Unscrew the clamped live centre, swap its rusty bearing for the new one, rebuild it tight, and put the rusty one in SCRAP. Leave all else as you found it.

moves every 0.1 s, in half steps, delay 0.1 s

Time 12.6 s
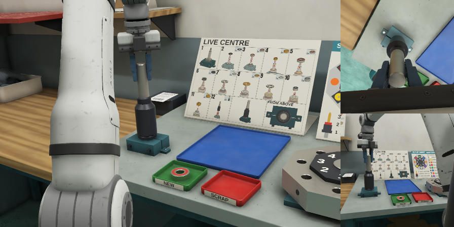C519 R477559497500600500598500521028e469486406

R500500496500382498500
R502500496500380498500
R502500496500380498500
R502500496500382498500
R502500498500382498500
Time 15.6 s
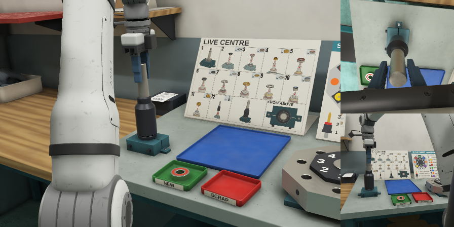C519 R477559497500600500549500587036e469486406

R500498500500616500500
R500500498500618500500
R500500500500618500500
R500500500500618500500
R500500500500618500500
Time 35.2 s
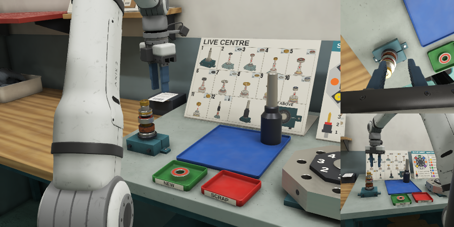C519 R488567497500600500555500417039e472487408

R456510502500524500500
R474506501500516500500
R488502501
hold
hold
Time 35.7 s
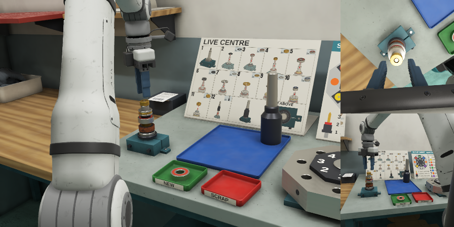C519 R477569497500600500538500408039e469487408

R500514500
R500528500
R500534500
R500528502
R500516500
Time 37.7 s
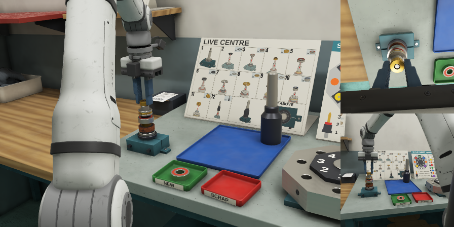C519 R477576497500600500589500454026e469488410

R500500500500388498500
R500500500500386500500
R500500500500386500500
R500500500500388498500
R500500500500388500500
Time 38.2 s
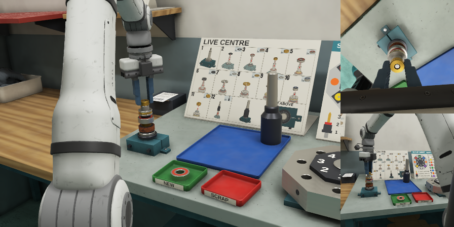C519 R477576497500600500581500559026e469488410

R500500500500388500500
R500500500500386500500
R500500500500386500500
R500500500500388500500
R500500498500388500500
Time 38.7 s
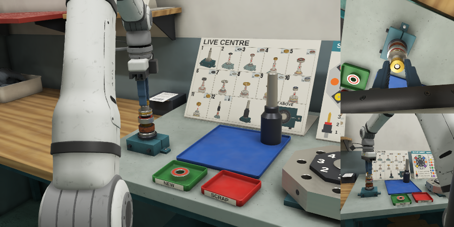C519 R477576497500600500504500600026e469488410

R500500498500388500500
R500500498500388500500
R500500498500386500500
R500500498500394500500
R500500498500432500500
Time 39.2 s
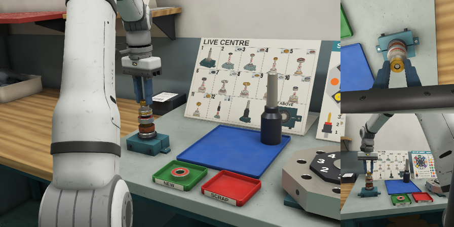C519 R477576498500600500413500549026e469488410

R500500498500472500500
hold
hold
R500500498500502500510
R500500498500502500508
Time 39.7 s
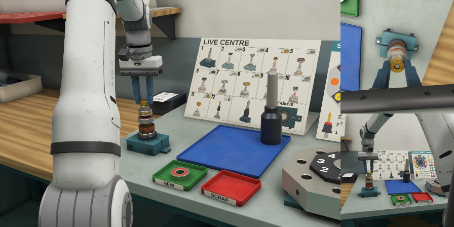C519 R477575498500600500404500529026e469488410

hold
hold
R500500500500508500500
R500500500500546500500
R500498500500590500500
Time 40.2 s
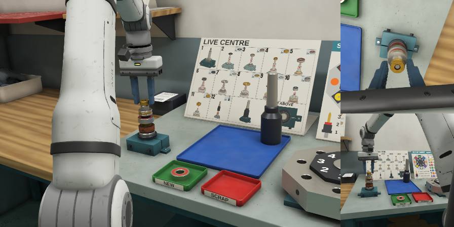C519 R477576497500600500406500534034e469488410

R500498500500612500500
R500500500500616500500
R500500500500618500500
R500500500500618500500
R500500500500618500500
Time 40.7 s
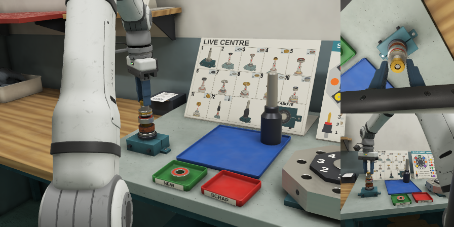C519 R477576497500600500468500595034e469488410

R500500500500618500500
R500500500500618500500
R500498500500618500500
R500498500500618500500
R500500500500616500500
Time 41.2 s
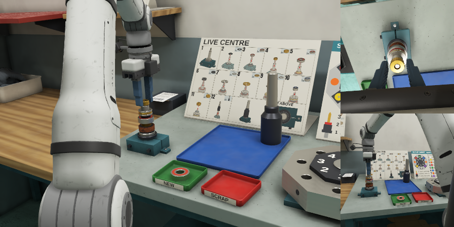C519 R477576497500600500566500575034e469488410

R500500500500616500500
R500500500500618500500
R500500500500618500500
R500500500500618500500
R500500500500618500500
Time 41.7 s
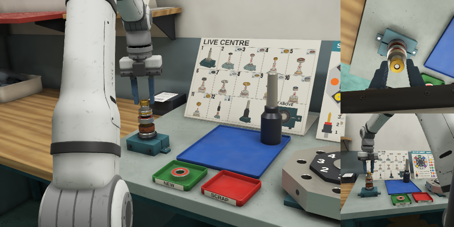C519 R478576497500600500598500481034e469488410

R500498500500618500500
R500498498500616500500
R500500498500616500500
R500500500500618500500
R500500500500618500500
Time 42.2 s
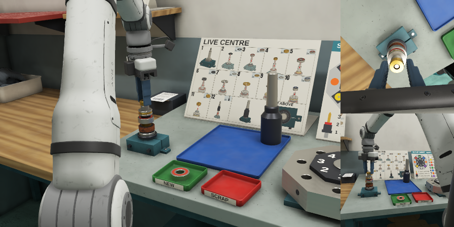C519 R478575497500600500533500405034e469488410

R500500500502618500500
R500500500502618500500
R500498500500618500500
R500500500500618500500
R500500500500616500500
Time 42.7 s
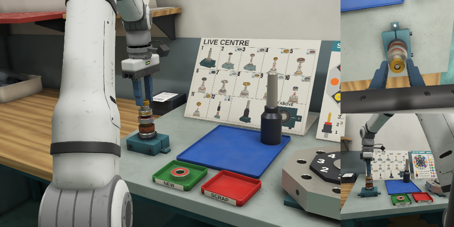C519 R478575497500600500434500425034e469488410

R500500500500610500500
R500498500500572500500
hold
hold
R500500500500500500466
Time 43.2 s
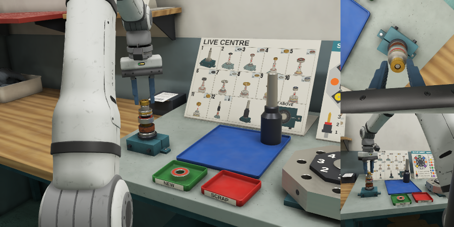C519 R478575497500600500401500489034e469488410

hold
hold
hold
hold
hold
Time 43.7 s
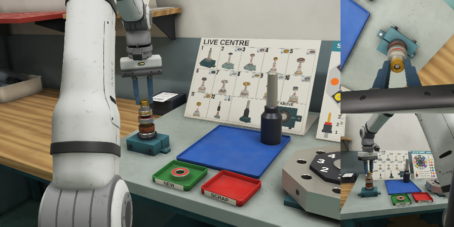C519 R477575497500600500401500489025e469488410

R500500500500492500500
R500500500500452500500
R500500500500410500500
R500500500500388500500
R500500500500384500500
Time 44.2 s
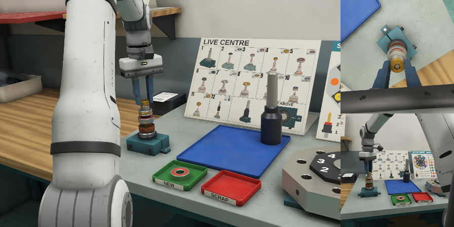C519 R477575497500600500414500449025e469488410

R500500500500382500500
R500500500500382500500
R500500500500382500500
R500500500500382500500
R500500500500382500500
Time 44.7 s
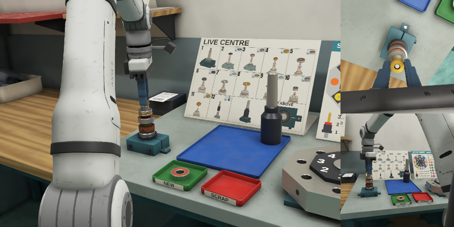C519 R477575497500600500511500401025e469488410

R500500498500382500500
R500500498500384500500
R500500498500384500500
R500500498500382500500
R500500498500382500500
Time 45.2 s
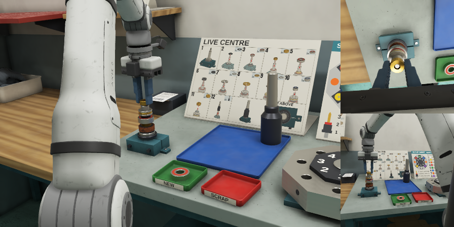C519 R477575498500600500592500460025e469488410

R500500498500382500500
R500500498500382500500
R500500498500382498500
R500500498500382498500
R500500498500382500500
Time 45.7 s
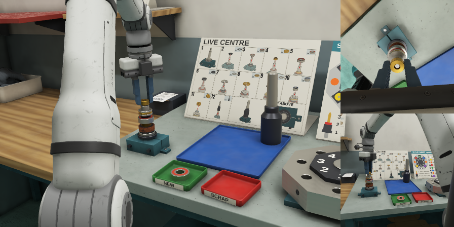C519 R477575498500600500586500551025e469488410

R500500498500382500500
R500500498500382498500
R500500498500382498500
R500500498500382500500
R500500500500384500500
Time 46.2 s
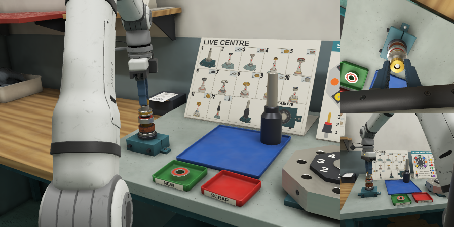C519 R477575497500600500488500599025e469488410

R500500500500384500500
R500500500500382500500
R500500500500382500500
R500500500500390500500
R500500500500428500500
